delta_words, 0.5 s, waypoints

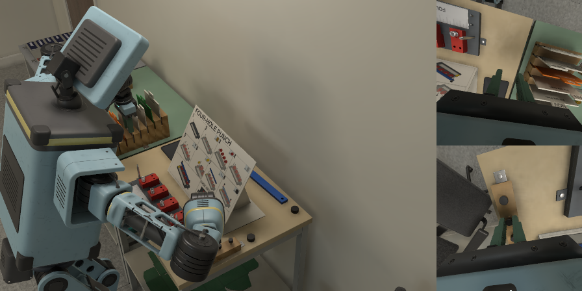R -86 1227 1076, 0 100 0, -52 0 85, 15. L -397 1098 1605, 1 100 1, -52 0 85, 31. Base. Camera 1280, -2 60 80, 100 4 0

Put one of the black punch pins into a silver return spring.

R left 7 up 82 away 8 close 15 L right 0 B500500500
